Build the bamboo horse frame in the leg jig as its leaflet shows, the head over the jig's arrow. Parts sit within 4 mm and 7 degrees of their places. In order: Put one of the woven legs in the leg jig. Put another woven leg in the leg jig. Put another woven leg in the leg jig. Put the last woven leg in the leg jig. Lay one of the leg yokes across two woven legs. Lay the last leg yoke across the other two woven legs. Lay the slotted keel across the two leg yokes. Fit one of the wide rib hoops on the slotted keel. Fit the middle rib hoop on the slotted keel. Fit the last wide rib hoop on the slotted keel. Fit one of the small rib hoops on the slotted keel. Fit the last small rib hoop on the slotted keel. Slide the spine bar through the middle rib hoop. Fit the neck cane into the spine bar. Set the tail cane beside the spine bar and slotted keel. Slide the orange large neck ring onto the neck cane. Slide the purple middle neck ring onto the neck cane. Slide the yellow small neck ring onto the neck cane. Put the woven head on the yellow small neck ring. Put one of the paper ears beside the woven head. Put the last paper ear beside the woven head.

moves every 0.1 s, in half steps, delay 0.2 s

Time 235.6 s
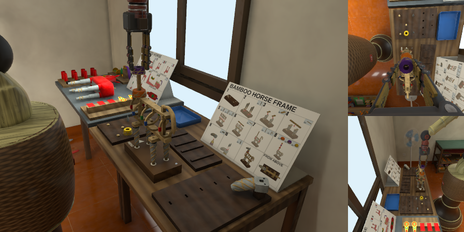C526 R468563482499600499584501555043e399438430

R500554496
R500540496
R498524496
R498510496
hold
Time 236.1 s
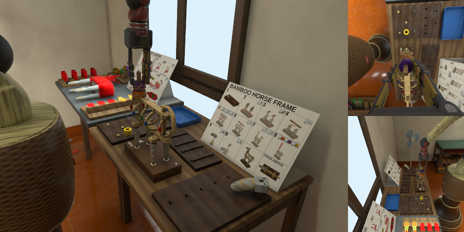C526 R469576482499600499584502555043e404442434

hold
R500498498500500500511
hold
hold
hold
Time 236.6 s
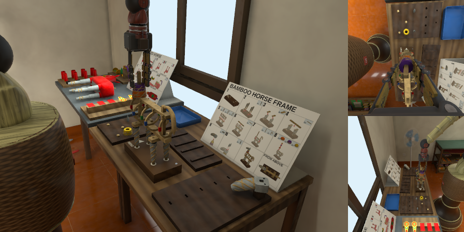C526 R468577482499600499584501555043e404442435

hold
hold
R500492496
R500474496
R500452498
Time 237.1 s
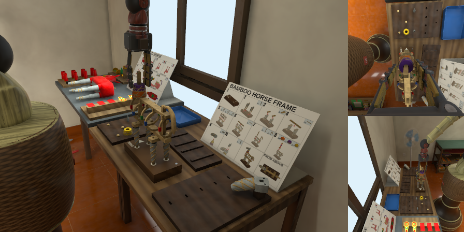C526 R468578482499600499584501555054e404442435

R498432498
R498424498
R496436502
R493464509498502500500
R481502528498506500500
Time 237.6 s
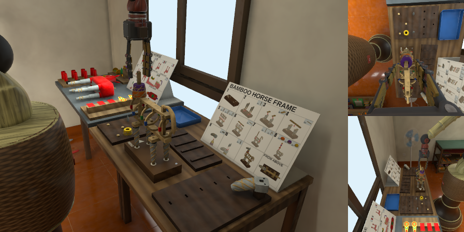C526 R468564482499600500584501555054e397438430

R469534549500512500500
R458558563500522500500
R455568567502534500500
R457576565502540500500
R458582561502542500500
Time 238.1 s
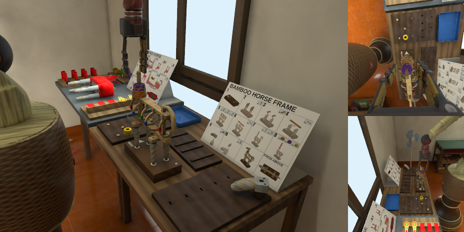C526 R462570493499600498589501545054e400441437

R463590552502540498500
R468598544502540498500
R475602535504540498500
R481606526504542500500
R484608518504542500500
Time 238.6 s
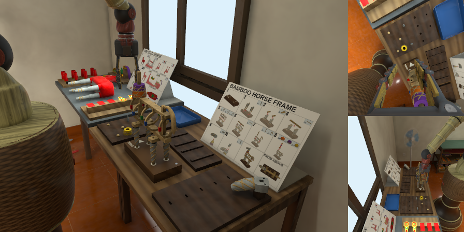C526 R453593508500600498599501511054e407450453

R488608515502538498500
R491610509502528498500
R495606507502516498500
R496594500
R498574500504502500500
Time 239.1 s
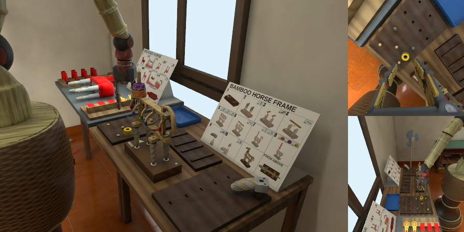C526 R449621513500600499598500481054e416466469

R498552498
R500532496
R500514496
hold
hold
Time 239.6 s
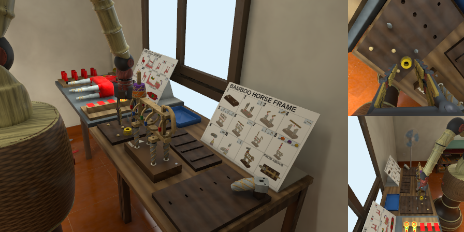C526 R449637514500600500598500479054e420475474

hold
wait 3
R500512498
R502526498
R502532498
R504522500
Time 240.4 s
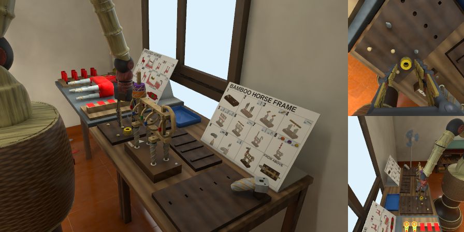C526 R449640513500600500598500479054e422477476

R500510496
hold
hold
hold
R500498498
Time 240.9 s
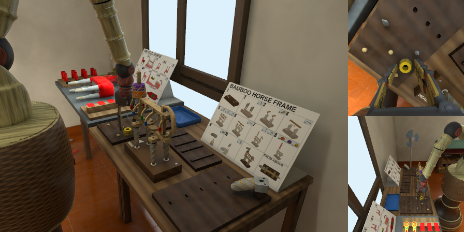C526 R450643514500600500598500479054e423479477

hold
hold
hold
R500498498
hold
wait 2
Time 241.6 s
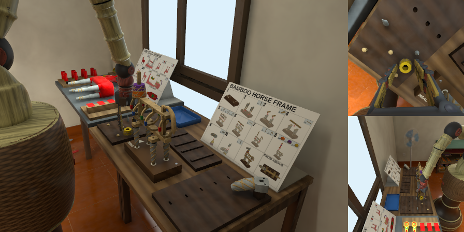C526 R450643514500600500598500479054e423480477

R500496498500500500481
hold
hold
hold
hold
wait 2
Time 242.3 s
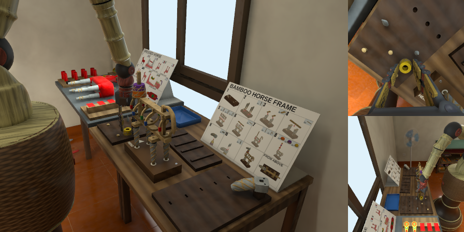C526 R450643514500600500598500479037e423480477

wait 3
R498494498
R498482498
R500464498
R500434498
R500410496
R502390496
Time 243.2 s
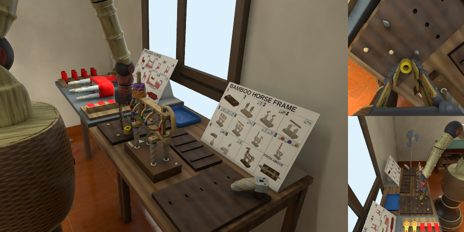C526 R450639514500600500598500479037e421475474

R501382494
R504378496
R503378494
R505378491498498500500
R507378487498492500500
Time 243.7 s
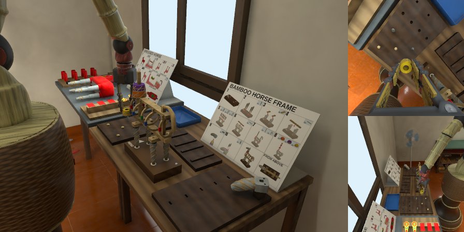C526 R450612513500600501598500479037e411457461

R508380485498480502500
R510382483498470502500
R514386478498462502500
R515388474500460500500
R521392466500458500500
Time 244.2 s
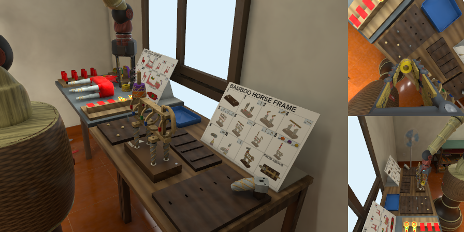C526 R452582510500600500600500495037e401444446

R525396455500458500500
R536414440498458502500
R546436425498458502500
R553462414498460500500
R555480410498462500500
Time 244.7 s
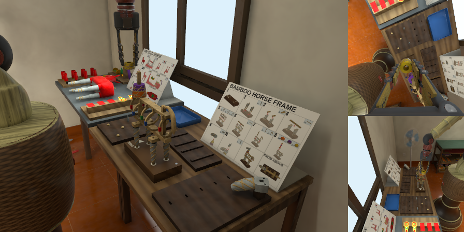C526 R458558499500600501595500530037e395437432

R549492414498470500500
R543500427498480500500
R529504449498488498500
R517508468
R506506483
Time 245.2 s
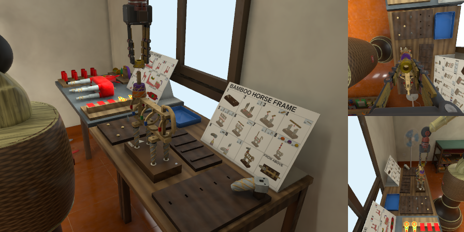C526 R471555480499600501585500553037e395436427

hold
hold
hold
hold
hold
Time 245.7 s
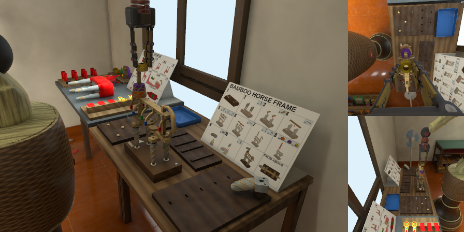C526 R472557477500600500584500555037e395437427

hold
R493498507
R486500518
R482502524
R482504522502500500500
R488512515
R493520507
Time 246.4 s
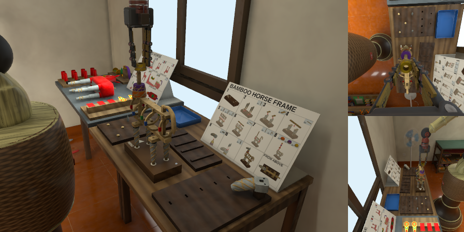C526 R470557481500600499584500555037e395437428

R496528500
R498532498
R500540496
R500544496
R500538496
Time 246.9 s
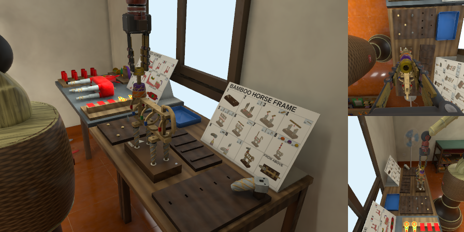C526 R468564483500600500584500555037e398438430

R498526496
R498512496
hold
hold
R500498498500500500521
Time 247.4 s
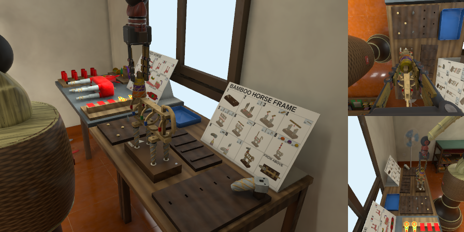C526 R468572483500600500584500555037e401440432

hold
hold
hold
hold
hold
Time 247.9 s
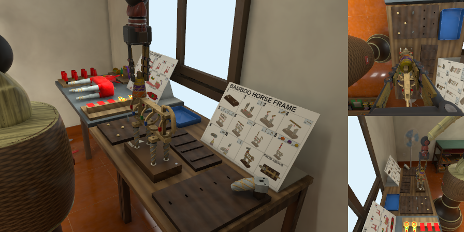C526 R468572483500600500584500555039e401440432

hold
hold
R500484496
R500464496
R500448496
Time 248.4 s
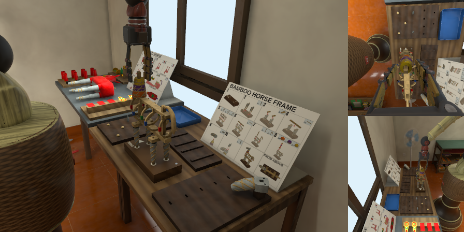C526 R468572483500600500584500555058e401440432

R498442496
R509456491
R530482479
R552512460500498500500
R575530446500494500500
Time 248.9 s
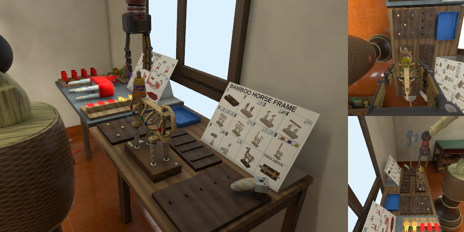C526 R469561482501600500584499555058e398438429

R584540437500488500500
R585546433500484500500
R584546435500480498500
R584546435500478498500
R584546437500478498500
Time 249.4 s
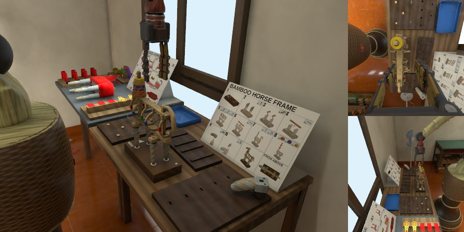C526 R489570468499600501579500562058e413443430

R584548437500478498500
R584548437498478496500
R584550437498478496500
R584548437500480496500
R584548437500480498500
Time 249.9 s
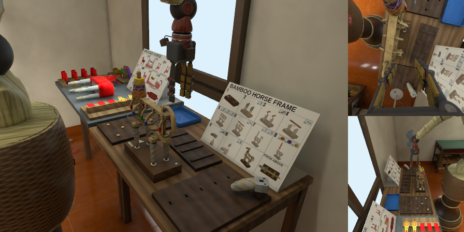C526 R510583453499600500566500576058e432452429

R584546439500478498500
R586548439500478498500
R586548439500478496500
R584548439500478496500
R582548439498478496500
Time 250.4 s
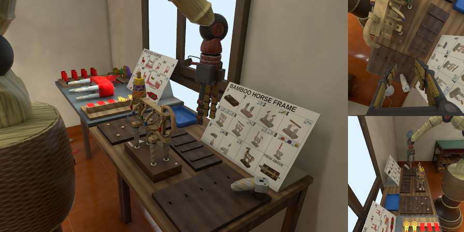C526 R532596437499600501551500586058e451466424

R582548441498478498500
R582548441500478498500
R582550441500478496500
R582552441500480496500
R579554446500484496500
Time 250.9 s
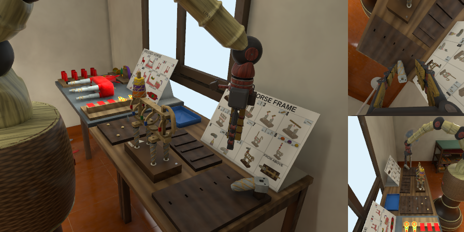C526 R554609421499600501534500594058e467484417

R569552453500488496500
R554550462
R537540474
R519530486498498498500
R508514495
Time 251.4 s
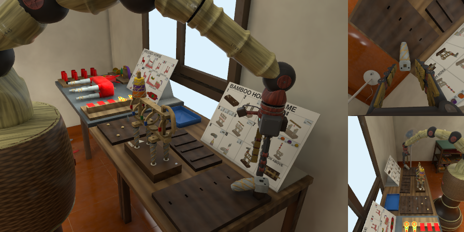C526 R571623409499600501524500597058e479504411

R500506500
hold
hold
hold
hold
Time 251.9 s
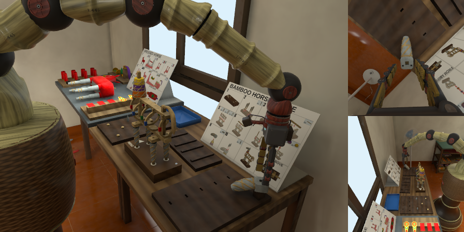C526 R573626407500600500523500597058e480507410

R496494502
R494494505
hold
R496494502
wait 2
R496496500
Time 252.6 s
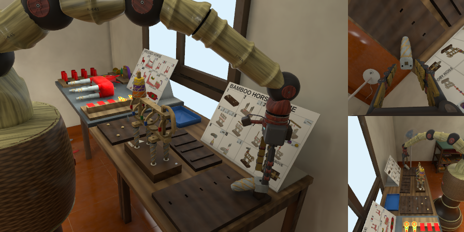C526 R573626408500600500523500597058e480507411

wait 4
R494508503
R494520503
R492532503
R496530502
R496524500
